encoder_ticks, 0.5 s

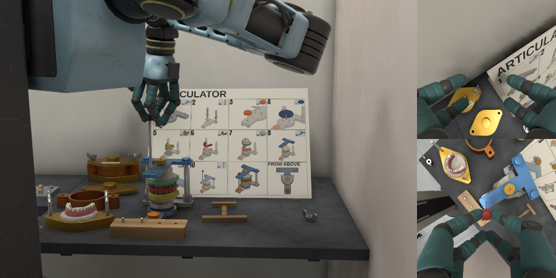R joints 69 13 -79 117 73 -96 100, 306 61 238, 0 15 -99, 100 0 0, 8, tips 19 -11 130, 19 13 130, -19 5 130, -19 -5 130. L joints 81 78 -87 126 -130 68 -33, 512 320 270, 60 12 -79, 5 -99 -11, 49, tips 18 33 116, 19 -33 116, -19 -32 116, -19 32 116. Torso joints 843. Base. Camera -428 -743 398, 73 65 -19, 66 -75 -1
2838,2194,1149,3376,2878,958,3183,8,19,-11,130,19,13,130,-19,5,130,-19,-5,130,2967,2939,1054,3484,569,2825,1673,49,18,33,116,19,-33,116,-19,-32,116,-19,32,116,843,0,0,2048

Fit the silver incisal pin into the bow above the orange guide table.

2826,2197,1130,3368,2859,970,3176,0,19,-1,125,19,-5,122,-19,-11,121,-19,12,121,2967,2939,1054,3484,569,2825,1673,49,19,32,116,19,-33,116,-19,-32,116,-19,32,117,843,0,0,2048
